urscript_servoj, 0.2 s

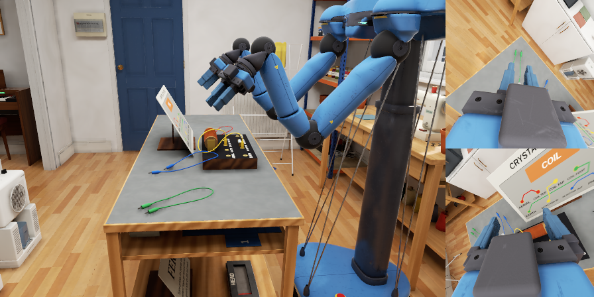R joints 0 34 120 0 -109 22, 644 -216 315, 71 0 -70, -27 -93 -27, 94. L joints 0 34 120 -17 -109 27, 637 276 319, 68 27 -68, 55 -81 22, 24. Torso joints 634. Base. Camera 713 1242 493, -10 -95 -31, -99 10 1
servoj([-0.0015, 0.6018, 2.0990, -0.0036, -1.9047, 0.3889]) # right
rq_move(0) # right
servoj([-0.0018, 0.5998, 2.0986, -0.2945, -1.8953, 0.4795]) # left
rq_move(189) # left
set_torso([0.634])
set_base([0.000, 0.000, 0.0000])

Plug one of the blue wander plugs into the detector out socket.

servoj([-0.0026, 0.6021, 2.0985, -0.0044, -1.9045, 0.3894]) # right
servoj([-0.0006, 0.5997, 2.0981, -0.2933, -1.8950, 0.4794]) # left
set_base([0.002, -0.058, -0.0013])
